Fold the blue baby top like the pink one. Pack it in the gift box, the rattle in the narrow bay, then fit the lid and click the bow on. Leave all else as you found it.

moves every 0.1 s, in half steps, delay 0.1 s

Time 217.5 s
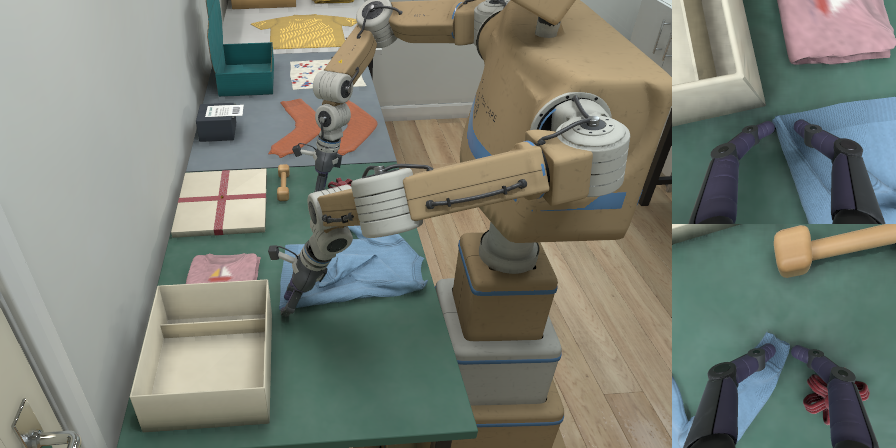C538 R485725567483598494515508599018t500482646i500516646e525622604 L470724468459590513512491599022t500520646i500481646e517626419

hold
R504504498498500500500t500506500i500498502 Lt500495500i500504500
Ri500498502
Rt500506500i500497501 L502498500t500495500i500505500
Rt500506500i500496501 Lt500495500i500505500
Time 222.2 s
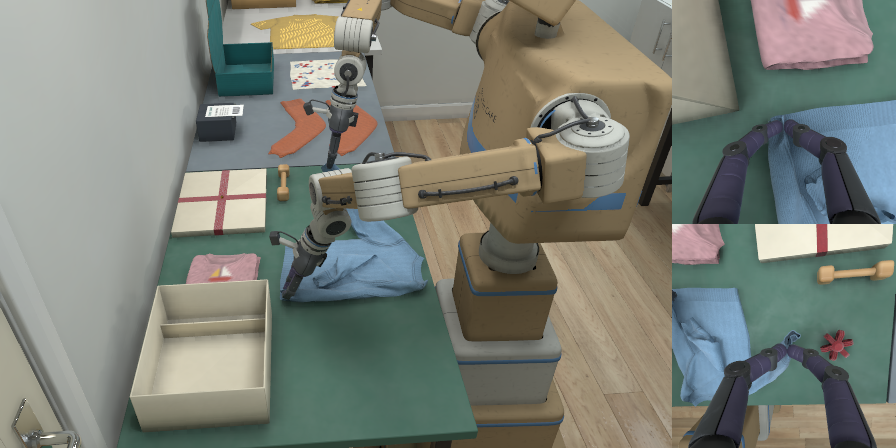C538 R493688551480598494504507600000t500495647i500511647e524599601 L470724477458590509510494599000t500507647i500491647e517627430

Lt500483491
Ri500488495 Lt500482491i500525487
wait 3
L502498502
L502496508t500486493i500520490
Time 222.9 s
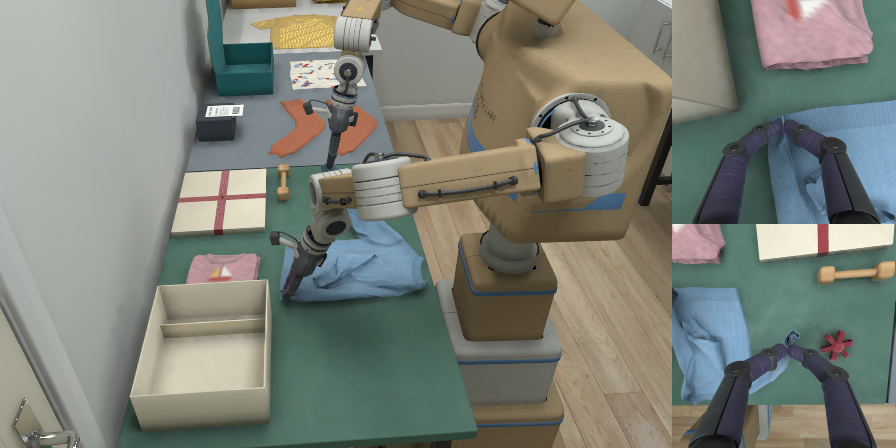C538 R493688551480598493504507600000t500495647i500511647e524599601 L470724477458590509510494599000t500507647i500491647e517627430

L502494510t500498497i500507496
L502494508t500507499i500495499
L504488504t500509499i500493499
R502496494 L506482500t500509500i500491500
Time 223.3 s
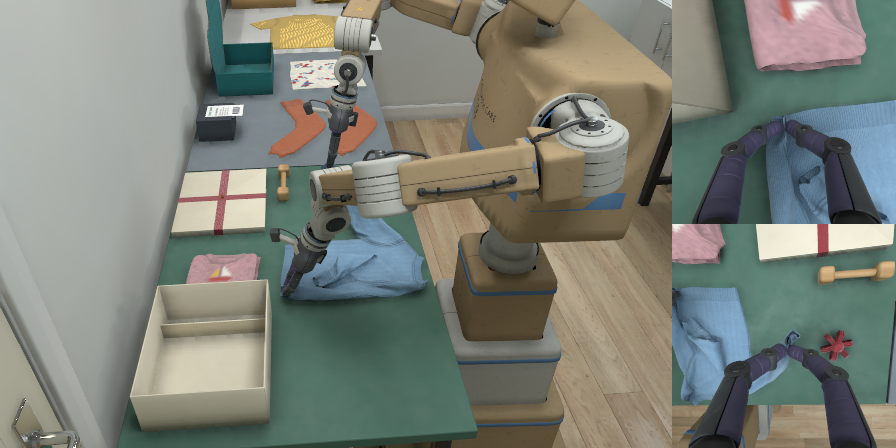C538 R493688551480598493504507600000t500495647i500511647e524599601 L470723480458590509510494599004t500511646i500490646e517627431

R505486478500498502500 L506470494t500504500i500495500
R509476462498496502500 L510462490
R510470454498496502500 L510456488t500499500
R510472456500496502500 L510458488
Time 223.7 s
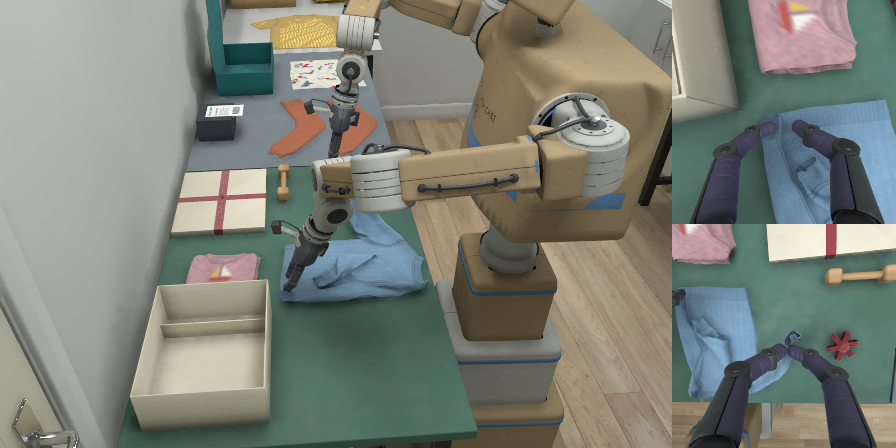C538 R494685546479597492502508600000t500495647i500511647e523597599 L471717479458590510510494599017t500517646i500484646e516623429

R507480470500496502500 L508472492
hold
hold
hold
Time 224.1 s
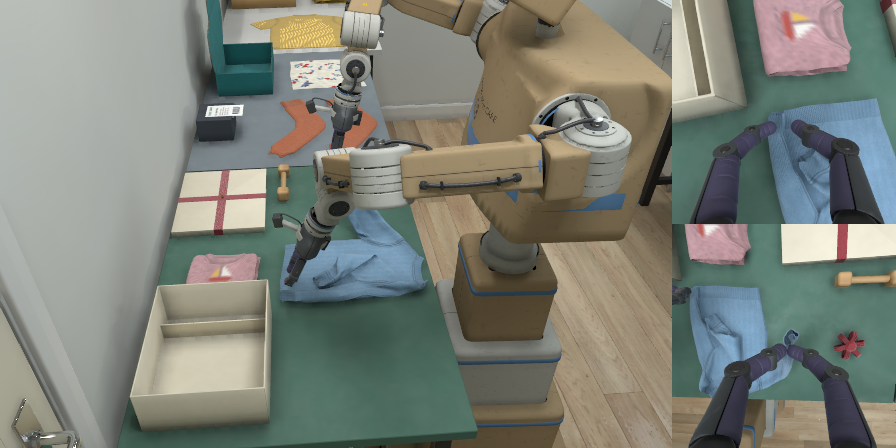C538 R495682541478597492500508600000t500495647i500511647e521595594 L472712477458590510510494599016t500516646i500483646e515619427

hold
hold
hold
R504492490 L509484480500498500500
R505488480500498502500 L515472459500496498500
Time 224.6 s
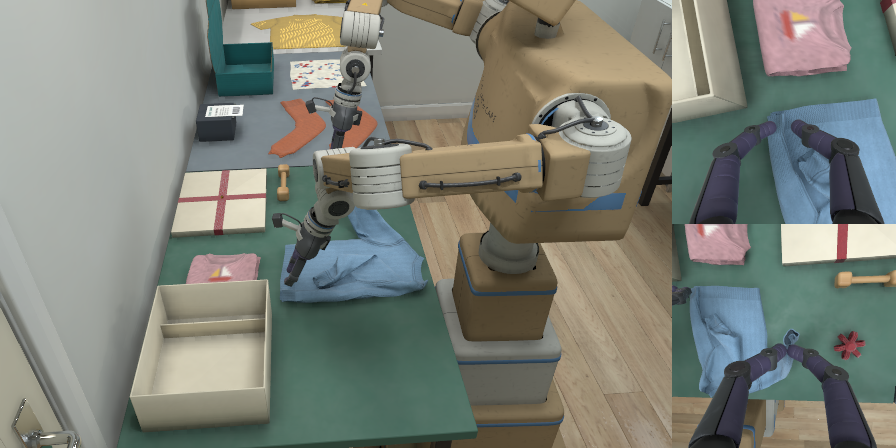C538 R495682540478597492500508600000t500495647i500511647e521595594 L472711476458590509510494599016t500516646i500484646e515619425

R507486474 L516468451500494496500
R507486472500498502500 L516468451500494496500
R507488476498498500500 L518468451500494496500
R507488478498496500500 L518468453500494496500
